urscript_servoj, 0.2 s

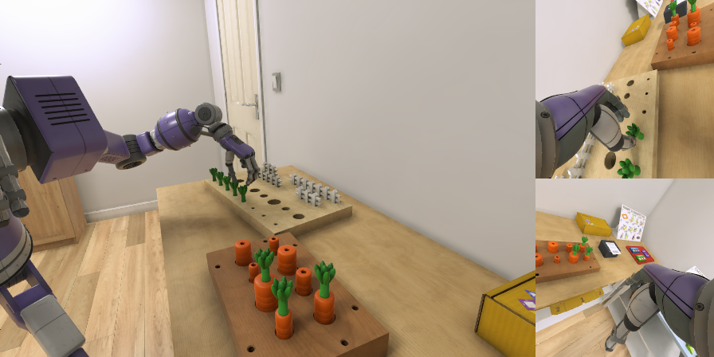R joints 156 20 -79 131 -87 100 -69, 355 16 282, 0 0 -100, 100 0 0, 96, tips 15 -12 123, 21 106 124, 4 106 125, -13 107 122. L joints -24 44 83 110 84 -77 -18, 244 586 108, 0 0 -100, -99 -16 0, 36, tips 15 -21 124, 23 -72 125, 6 -72 125, -10 -40 66. Torso joints 308. Base. Camera 781 -59 391, -53 78 -32, 84 55 -5
servoj([2.7310, 0.3564, -1.3814, 2.2896, -1.5223, 1.7424, -1.2120]) # right
rq_move(0) # right
set_thumb([0.015, -0.012, 0.123]) # right
set_index([0.021, 0.106, 0.124]) # right
set_middle([0.004, 0.106, 0.125]) # right
set_ring([-0.013, 0.107, 0.122]) # right
servoj([-0.4103, 0.7671, 1.4495, 1.9127, 1.4687, -1.3505, -0.3147]) # left
rq_move(160) # left
set_thumb([0.015, -0.021, 0.124]) # left
set_index([0.023, -0.072, 0.125]) # left
set_middle([0.006, -0.072, 0.125]) # left
set_ring([-0.010, -0.040, 0.066]) # left
set_torso([0.308])
set_base([0.000, 0.000, 0.0000])

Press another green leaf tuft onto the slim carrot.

servoj([-0.4048, 0.7577, 1.4269, 1.9112, 1.4593, -1.3334, -0.3235]) # left
rq_move(159) # left
set_index([0.023, -0.072, 0.126]) # left
set_ring([-0.010, -0.041, 0.065]) # left
set_base([0.000, 0.000, 0.0001])
